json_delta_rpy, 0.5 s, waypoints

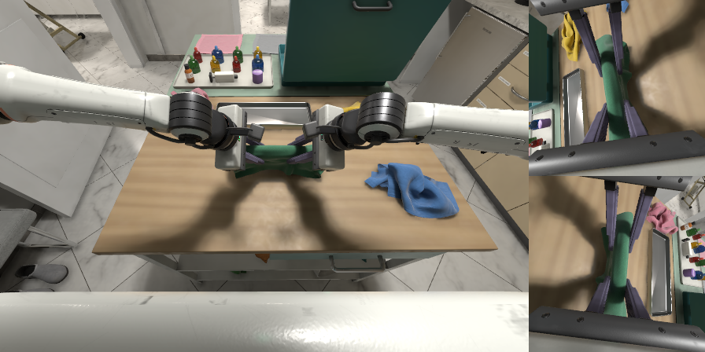R 503 -79 900, 44 39 -81, 89 -3 46, 32. L 503 14 898, 43 -39 -82, -88 3 -48, 33. Base. Head 0 55. Camera 142 0 1308, 57 0 -82, 0 -100 0

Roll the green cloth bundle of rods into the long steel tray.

{"right": {"position": {"x": 4.5, "y": 2.2, "z": 1.7}, "rotation": {"roll": 0.0, "pitch": -1.8, "yaw": 0.0}, "grip": 0.18}, "left": {"position": {"x": 5.8, "y": 1.1, "z": 3.4}, "rotation": {"roll": -0.1, "pitch": -2.1, "yaw": -0.1}, "grip": 0.19}, "base": {"forward": -0.1, "left": 0.0, "turn_left": 0.0}}
